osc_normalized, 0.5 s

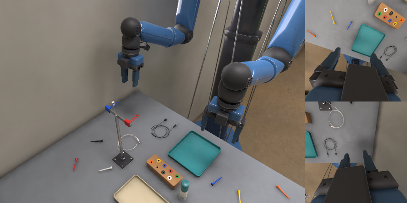R 440 -314 195, 12 -1 -99, -2 -100 1, 43. L 508 95 182, 0 0 -100, 0 -100 0, 94. Camera 1026 148 728, -65 -39 -66, -51 86 0

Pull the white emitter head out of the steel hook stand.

[0.278, 0.182, 0.193, -0.061, -0.548, -0.085, 0.44, 0.003, 0.629, 0.005, 0.000, 0.000, 0.000, -1.00]
